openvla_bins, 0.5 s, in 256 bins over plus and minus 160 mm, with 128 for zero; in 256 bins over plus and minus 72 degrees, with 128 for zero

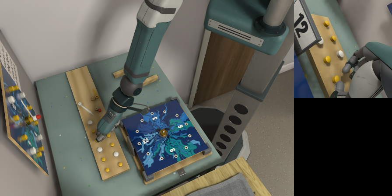R -150 137 917, -17 51 84, -66 58 -48, 11, tips 18 29 106, 18 65 108, 7 44 74. Base. Camera 840, -1 -60 -80

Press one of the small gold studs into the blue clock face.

127 132 134 128 128 128 29 128 128 128 128 127 128 128 128 128 128 128 128
